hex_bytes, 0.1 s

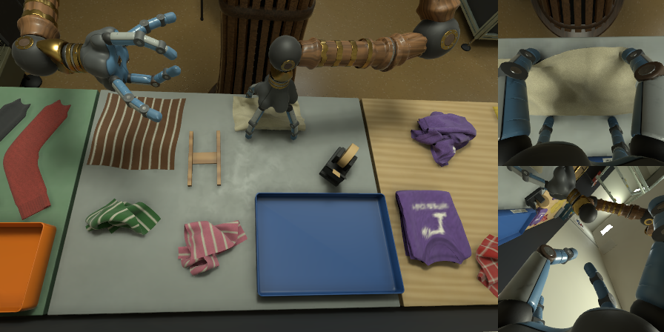R -142 471 432, 100 0 0, 0 -100 1, 25, tips 0 -23 179, 139 0 161, 0 22 179, -139 0 161. L 129 780 504, 2 100 0, 71 -2 71, 195, tips 0 107 179, 107 0 179, 0 -107 179, -107 0 179. Base. Camera 800, 6 93 37, 100 -7 0

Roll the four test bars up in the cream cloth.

800800800800800800DEF8008008008008008008008008008008008008058077FB800800800014800800800800800800800800800800800800800800800
